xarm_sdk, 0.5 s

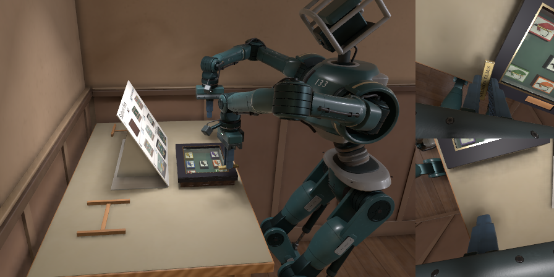R 430 -291 132, 0 0 -100, 100 -1 0, 0. L 413 81 95, 0 1 -100, 17 -99 -1, 14. Base. Camera 619 1137 648, -12 -91 -40, -99 12 2
right.set_servo_cartesian([429.9, -290.8, 132.5, -179.9, 0.1, 89.6])
right.set_gripper_position(0)
left.set_servo_cartesian([413.1, 81.1, 94.6, -179.7, 0.1, 9.6])
left.set_gripper_position(107)
base.move(0.0, 0.0, 0.0)

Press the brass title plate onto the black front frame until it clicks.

right.set_servo_cartesian([429.9, -290.8, 132.7, -179.9, 0.1, 89.6])
right.set_gripper_position(4)
left.set_servo_cartesian([405.3, 30.8, 95.2, -179.8, -0.2, -24.9])
left.set_gripper_position(0)
base.move(0.0, -0.2, 0.0)
